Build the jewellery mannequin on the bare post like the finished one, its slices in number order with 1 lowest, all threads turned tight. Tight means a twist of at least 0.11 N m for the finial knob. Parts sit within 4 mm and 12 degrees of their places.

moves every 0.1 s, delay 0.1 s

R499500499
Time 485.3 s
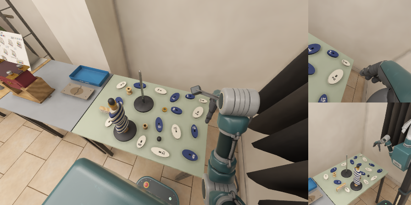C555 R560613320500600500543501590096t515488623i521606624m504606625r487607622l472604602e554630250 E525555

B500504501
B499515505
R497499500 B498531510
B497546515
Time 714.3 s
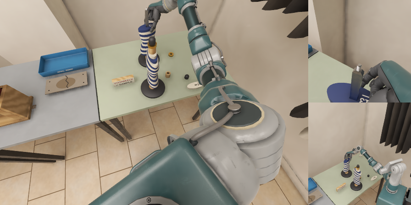C563 R493605418458588476452501588035t514512624i514579625m507545564r490543556l478541551e549588333 E466563

R507488499500499500500t501500500i501502500m500500506r500499504l501499504
R516479499500498500500m500500506r500499507
R532480495500497500500m500499505l500500502
R545489490500496500500i500501500r500499504
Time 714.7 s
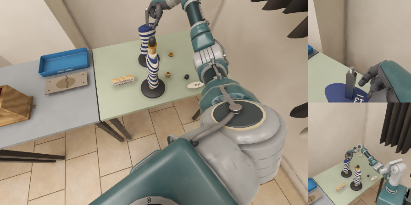C563 R497600418459588476450501587037t515511624i515582625m507544571r490541563l478540555e550585334 E466563

R550504481500496500500l500500502
R548515473l501500502
R543524466m499500501r500500501
R539527464500499500500l501500502
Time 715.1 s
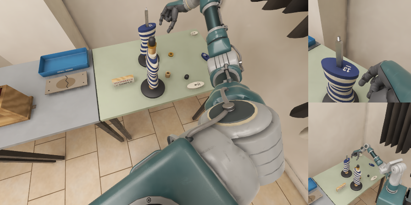C563 R516603410460588474447501585037t515511624i515582625m507543574r490540566l478539558e563588329 E466563

R536530463
R535532463500500500500
R534533462500501500500
R534533462499501500500
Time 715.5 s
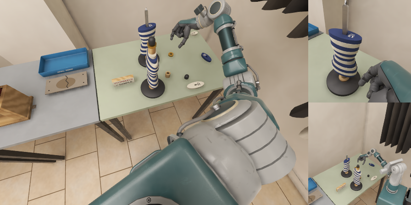C563 R531615396460588475447500585037t515511624i515582625m506543574r490540566l479539559e578596314 E466563

R534533462499501500500
R534533462499502500500
R534532461
R534531462500501500500
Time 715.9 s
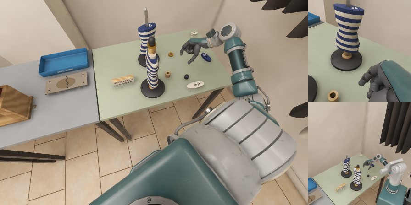C563 R545628381459588475449500586037t515511624i515582625m506543574r490540566l479539559e587605296 E466563

R534532463
R533533464
R529533468
R523532474500500499500
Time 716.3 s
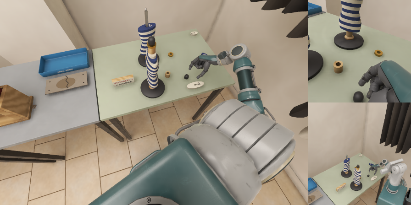C563 R559641367458588476450500586037t515511624i515582625m506543574r490540566l479539559e589610280 E466563

R514528483
R507522491
R502512497
R500504499
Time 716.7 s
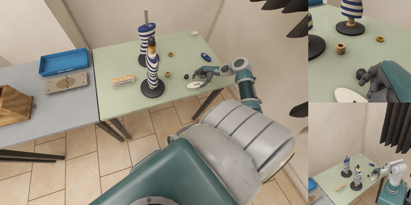C563 R565652361459588476450500587037t515511624i515582625m506543574r490540566l479539559e589613272 E466563

hold
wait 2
R499499500
R499499501
hold
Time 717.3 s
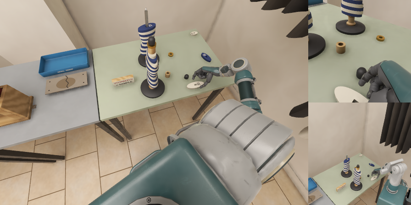C563 R565652361459588476450500586037t515511624i515582625m506543574r490540566l479539559e588613272 E466563

hold
hold
R499508499
R499516500t500503500i500497500
R498519500t500505500i500495500
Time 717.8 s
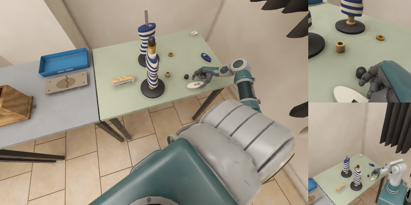C563 R565655361459588476450500587036t515511624i515582625m506543574r490540566l479539559e588614273 E466563

R499515499t500505500i500495500
R499508499500501500500t500504500i500495500
R500503499t500504500i500495500
hold
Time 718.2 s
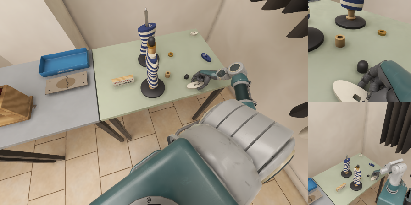C563 R564659361458588476450500587029t515516624i515577625m506543574r490540566l479539559e586615273 E466563

Rt500504500i500496500
R499500499t500499500i500501500
Rt500507499i500493499m501500499r500500499l500500499
Rt500515497i501486497m501500497r500500497l500500497
Rt501520496i502480496
R499498500i502482496m500500497r500500497l501501497
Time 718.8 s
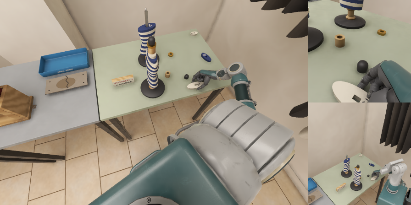C563 R564660361459588476451500587024t515519624i515573625m507543572r490540565l478539557e586615273 E466563

R498488500t501521496i502481496m500500497r500500497l501501498
R496475502m500500497l501501498
R490461508t501517497i502484497m500500497r500500497l500500498
R483454514t501510498i502489498m500500497l500500498
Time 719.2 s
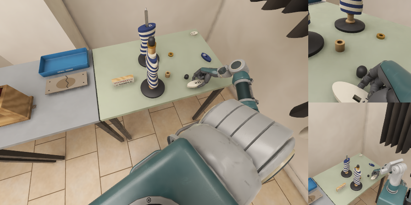C563 R564653362459588476451500587023t515520624i515573625m507543569r490540561l479541555e587614273 E466563

R477453520t501508499i501491499m500500497r500501497l500500498
R472457523m500500497r500501497l500501498
R470459526m500500497l500501498
R469460527i501491498m500501498r500501498
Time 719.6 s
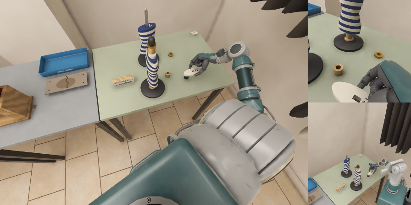C563 R552633372459588476450501587024t515519624i515573626m507543565r490541558l478541552e589609284 E466563

R469460527
R468461527500499501500
R468461527500498501500m500501499r500501499
R469460527501498500500
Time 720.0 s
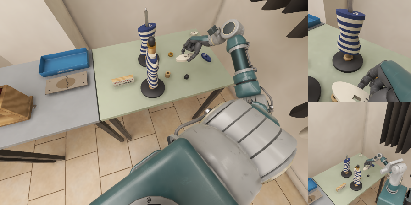C563 R541620382459588475450501586025t515519624i515573625m507544563r490542557l478541551e588604295 E466563

R469459526501498500500t501511498i501489498r500501499
R470460525501497500500t501514498i502487498
R469460525500497501500t501516497i502485497
R468460525500497501500t501513498i502487498
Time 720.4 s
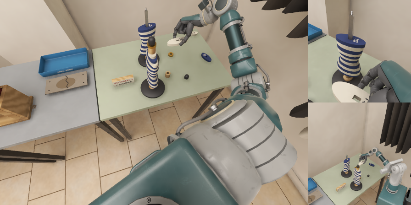C563 R529604393460588474446501584025t515519624i515573625m507545563r490543556l478541551e584594311 E466563

R467460524501497500500t501511498i501489498
R466461524501496500500t501508499i501491499
R463462524501496500500
R461464524501496501500i501491498
